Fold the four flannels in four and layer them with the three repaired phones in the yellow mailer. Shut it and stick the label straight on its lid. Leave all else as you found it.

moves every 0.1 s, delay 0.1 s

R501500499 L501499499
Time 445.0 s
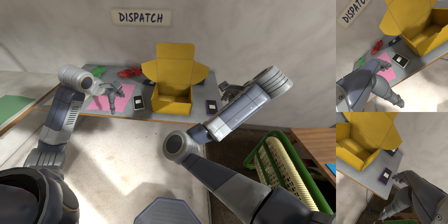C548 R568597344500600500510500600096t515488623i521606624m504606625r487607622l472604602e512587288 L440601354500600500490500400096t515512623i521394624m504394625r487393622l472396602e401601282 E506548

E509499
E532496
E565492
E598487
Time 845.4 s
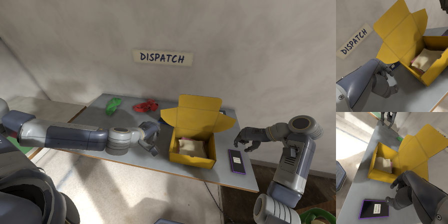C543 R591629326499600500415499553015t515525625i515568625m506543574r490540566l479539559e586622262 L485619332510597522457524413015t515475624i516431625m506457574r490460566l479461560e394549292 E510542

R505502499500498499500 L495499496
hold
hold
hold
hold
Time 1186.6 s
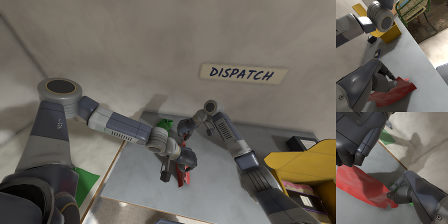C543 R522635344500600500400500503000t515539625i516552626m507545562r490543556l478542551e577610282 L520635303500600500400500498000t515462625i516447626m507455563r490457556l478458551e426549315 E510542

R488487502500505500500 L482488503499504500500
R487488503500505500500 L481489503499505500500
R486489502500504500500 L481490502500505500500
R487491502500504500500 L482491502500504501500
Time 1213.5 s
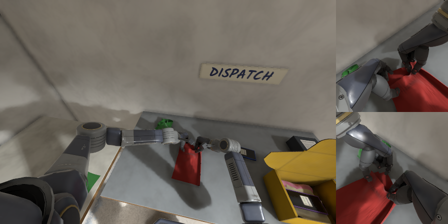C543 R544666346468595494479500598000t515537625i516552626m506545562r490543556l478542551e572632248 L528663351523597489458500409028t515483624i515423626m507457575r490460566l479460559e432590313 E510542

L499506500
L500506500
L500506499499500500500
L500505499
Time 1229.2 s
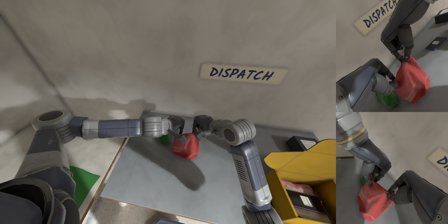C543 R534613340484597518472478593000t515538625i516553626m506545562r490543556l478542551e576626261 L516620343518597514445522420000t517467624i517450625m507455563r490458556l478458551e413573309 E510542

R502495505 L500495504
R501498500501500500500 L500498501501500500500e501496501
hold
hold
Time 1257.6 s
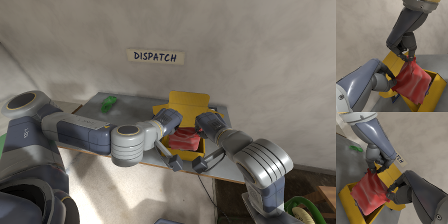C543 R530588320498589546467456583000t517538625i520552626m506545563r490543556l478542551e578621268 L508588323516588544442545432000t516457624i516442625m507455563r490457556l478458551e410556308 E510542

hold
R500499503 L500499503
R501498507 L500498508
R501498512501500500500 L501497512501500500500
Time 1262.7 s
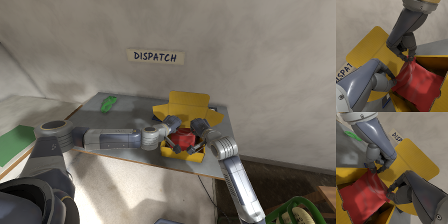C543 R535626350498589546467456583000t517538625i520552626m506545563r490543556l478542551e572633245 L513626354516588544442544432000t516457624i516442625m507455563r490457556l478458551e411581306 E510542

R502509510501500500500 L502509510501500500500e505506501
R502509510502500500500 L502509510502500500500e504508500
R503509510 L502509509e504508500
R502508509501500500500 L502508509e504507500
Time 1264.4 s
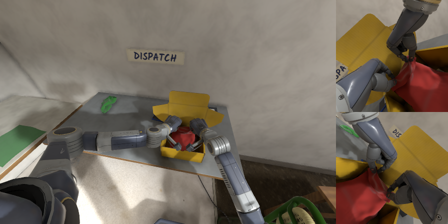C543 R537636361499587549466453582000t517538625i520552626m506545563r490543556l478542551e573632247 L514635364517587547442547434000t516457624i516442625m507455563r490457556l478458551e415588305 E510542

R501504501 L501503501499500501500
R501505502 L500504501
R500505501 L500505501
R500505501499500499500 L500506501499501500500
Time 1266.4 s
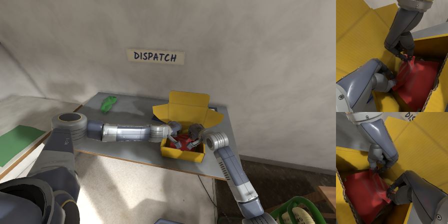C543 R536648356496597524465476590000t517538625i520552626m506545563r490543556l478542551e575630252 L514648360510597523437524426000t516457624i516442625m507455563r490457556l478458551e419578312 E510542

R499502493494500501500 L498502493494500502500
R499502493494500501500 L498502493494500501500
R499503493494499501500 L499503493494501501500e506486505
R499503493493500501500 L499503493494501502500e509485506
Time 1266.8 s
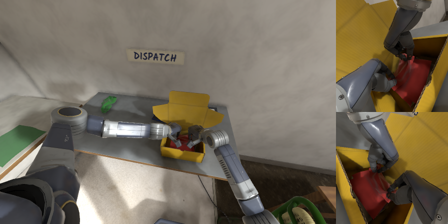C543 R535649353495599514464485592000t517538625i520552626m506545563r490543556l478542551e576629255 L513650356508599512436514425000t516457624i516442625m507455563r490457556l478458551e421571314 E510542

R499503493493500501500 L499503493494500502500e508487505
R499503492494500501500 L499503493493500501500e507488504
R499503493494500501500 L499503492493500501500e508489504
R499504495494500501500 L498503494494500501500e509490504
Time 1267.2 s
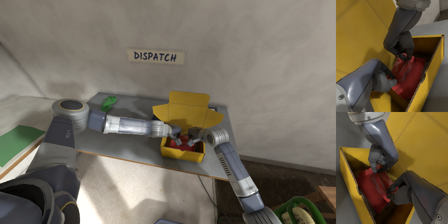C543 R535651350493600504464494593000t517538625i520552626m506545563r490543556l478542551e576628256 L513651353506600502436505424000t516457624i516442625m507455563r490457556l478458551e424566316 E510542

R500504497495500501500 L499504497495500501500e507492503
R500504499496500501500e504496505 L500504499497500501500e507496503
R500505500e504499504 L500505499e505500502
R501505500 L500505500499500500500
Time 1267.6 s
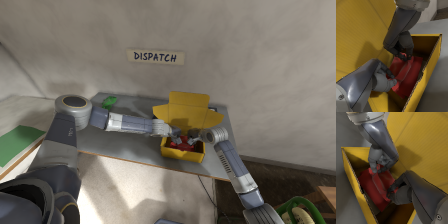C543 R534653349492600498464499593000t517538625i520552626m506545563r490543556l478542551e577627258 L513653352505600497435501424000t516457624i516442625m507455563r490457556l478458551e426564317 E510542

R501503500 L500503501
R500503500 L500503500
R500502500499500500500 L500503499
R500501500
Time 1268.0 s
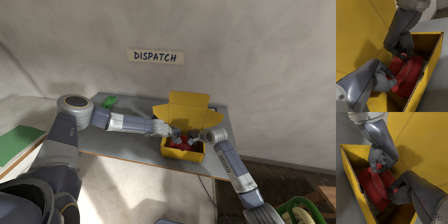C543 R534655350492600497464500593000t517538625i520552626m506545563r490543556l478542551e577627258 L513655353505600496436500424000t516457624i516442625m507455563r490457556l478458551e427565317 E510542

hold
hold
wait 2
R500500497 L499500497499500500500
R500500494 L499500495
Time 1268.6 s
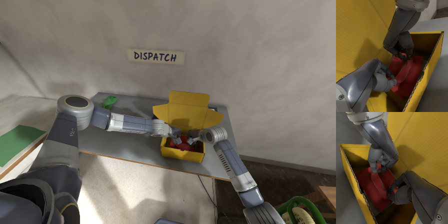C543 R534655350492600497464500593000t517538625i520552626m506545563r490543556l478542551e577627259 L513655353505600496436500424000t516457624i516442625m507455563r490457556l478458551e427565317 E510542

R499501494499500500500 L499501494
R499502494 L499502494499500501500
R500503496499500500500 L499503496
R500504497499500500500 L500504497499500500500
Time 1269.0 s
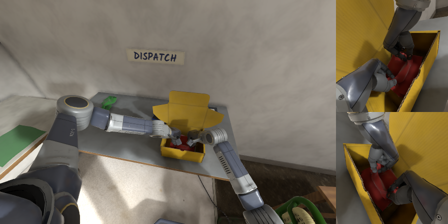C543 R534656348492600496464501593000t517538625i520552626m506545563r490543556l478542551e577628257 L512656351504600494436498424000t516457624i516442625m507455563r490457556l478458551e427565317 E510542

R500505498 L500505497
R500505498 L500505498
hold
hold
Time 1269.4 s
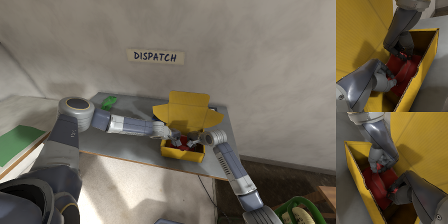C543 R534658347492600495464502593000t517538625i520552626m506545563r490543556l478542551e577628256 L512658350505600493436498424000t516457624i516442625m507455563r490457556l478458551e427566317 E510542

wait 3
Lt500488496i502511496
Rt499509497i498492497m500499503r500499502l500499501 Lt500496498i501506498m500500502r500501502l500501501
Rt499497499i498506500m500499506r500498506l501499503 Lt499508500i500497500m500501504r500502507l501502506
Rt499489499i497515500m500498509r500499506l501498507 Lt499515500i499491500m500501509r500502508l500501506
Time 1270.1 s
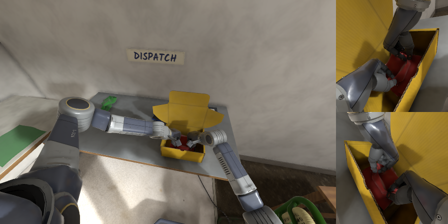C543 R534658347492600495464502593000t515538625i518553626m506544565r490542558l478541552e577628257 L512658350505600494436498424000t516459624i516442625m507455565r490459558l478459553e427567317 E510542

Rt500488499i497516499m500499508r500499504l500499505 Lt499516501i499490501m500501505r500501507l500501504
Ri497516499m500500506r500500502l500499503 Lt499513501i499489501r500500504l500500502
R500500499t500496500i497511498m500500502r500500502l500500502 Lt500505500i499491501m499500502l500500502
Ri498507499m500501501r500500502 Lt500501500
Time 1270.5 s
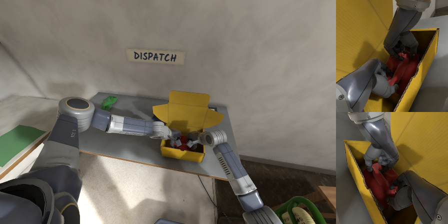C543 R534658347492600495464502593014t515526624i515568625m506543573r490541562l478539557e577628257 L512658351504600494436498424014t515474625i515434625m507456570r490460565l478460557e427566317 E510542

Rr500500502 Lt500499500i499494501
Rt500506499i501499500r500499502l501500501 L500501499m500500502l501501501
Rt501511498i502492500m500500498r500499499l501500499 Li499497501m500500502l501501501
Rt501514497i502487499m500500497r500500497l501500497 L500501498
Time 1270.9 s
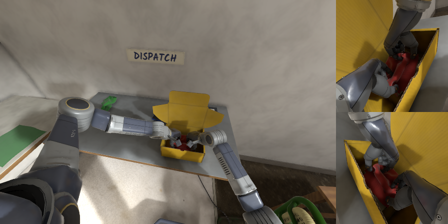C543 R534658347492600495464502593011t515531623i515571624m506544573r490541565l479539559e577628256 L512658351505600494436498424015t515474625i515430626m506457573r490459566l479461559e427567317 E510542

R499499498m500500497 L499500497
R499499497t500507498i501493499m500500497r500500497 Li499499500
R500499497501500500500t500503500m500500497r500500497l500500498 L500501497501500500500
R500499497t500499501i500501501m500500497l500500498 L500501496i500501500
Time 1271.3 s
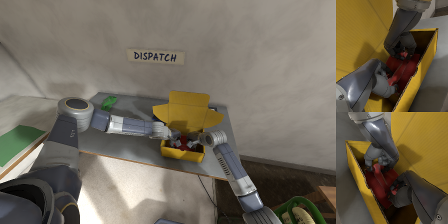C543 R534658347492600496464501593000t516541621i517560623m507544569r490541561l479540555e576629256 L512658350505600495436499424015t515474625i514430626m506457574r490459566l479461559e426567317 E510542

R499499496501500500500t499497502i499503501m500500497r500501497l500501498 L499500496501500500500i500501500
R499498496501500500500m500500497 L499499496501500500500i500502500
R500496497502500500500t499497501i499502501m500500499r500501500l500501500 L500497496501500500500i500503500
R500491498502500499500t499488501i499505501m500500504r500499504l500499503 L500492497502500500500
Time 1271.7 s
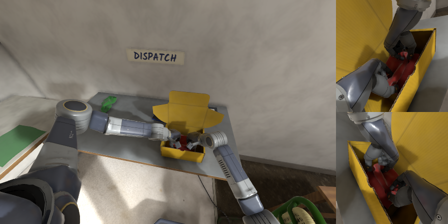C543 R534657345492600497464500593000t515538623i516563624m507544566r490541558l479540553e576629254 L512657349505600496436500423015t515474625i515430626m506457574r490459566l479461559e425568316 E510542

R500486499502500499500 L500486498
R500481499502500500500 L500480500502500500500e500484501
R500478500502500500500m500500502r500500502l500500502 L500478499502500500500
R501478499503500500500m500500502r500500502 L500479499503500499500
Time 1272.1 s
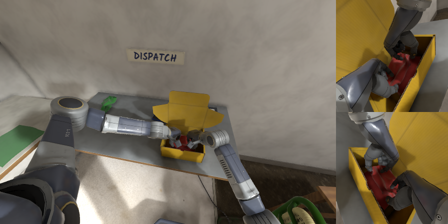C543 R534650346493600501464497593013t514527624i515568625m507544570r490540563l478539557e577629255 L512650349505600499436503423014t515474625i515432626m506457574r490459566l479461559e423563316 E510542

R500479499505500500500l500500502 L500479499504499498500
R501478498505501500500m499500502r500500502 L499477499505499498500
R501477498505501500500m499500502r500500502l501500502 L498477499505499498500
R502476498505501500500m500500502 L498477498505499498500e492490496
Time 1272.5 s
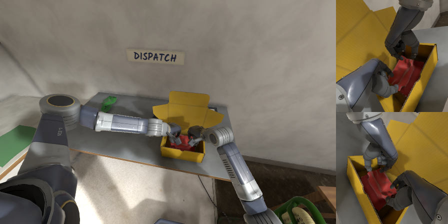C543 R534641346493600507465491593014t514527624i515568625m506543572r490540565l478539558e577628255 L512641349507600505437509423014t515474625i515432626m506457574r490459566l479461559e420562314 E510542

R503476497505501500500m500500502 L497476497505499498500
R505476494506501500500 L495476495505499498500
R506476490506502500500 L492477493505499498500
R505479488505502500500 L490478492505499498500
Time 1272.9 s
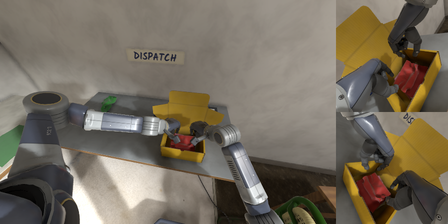C543 R536631344493599516467483593014t514527624i515568625m506543574r490540566l479539560e577628255 L510631348511599513438517423014t515474625i515432626m506457574r490459566l479461559e415558311 E510542

R505481489504501500500e504499496 L491481492504499498500
R505486491503500500500 L493486493503499499500
R504490494502500500500 L496490495502499499500
R502495496 L498495497
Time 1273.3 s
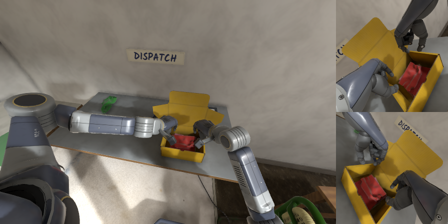C542 R538623340493597522468477592014t514527624i515568625m506543574r490540566l479539560e578629253 L506623346513597519440523423014t515474625i515432626m506457574r490459566l479461559e408556307 E510542

hold
hold
hold
Le498513499
Le493528496
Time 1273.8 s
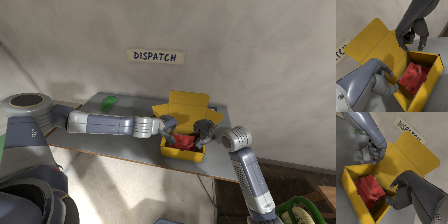C543 R538623340493597522468477592014t514527624i515568625m506543574r490540566l479539560e578629253 L506623345513597519440523423014t515474625i515432626m506457574r490459566l479461559e408556307 E510542

Le494537494
Le494540492
Le497540491
Le499540490
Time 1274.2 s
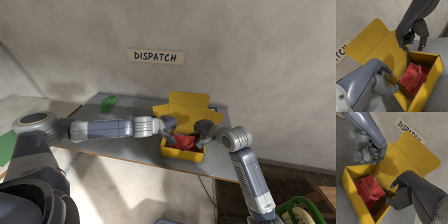C543 R538623340493597522468477592014t514527624i515568625m506543574r490540566l479539560e579629253 L506623345513597519440523423014t515474625i515432626m506457574r490459566l479461559e406571304 E510542

Le503538490
Le506537489
L500499499e508537488
R505499496501501501500 L497499499e505527489
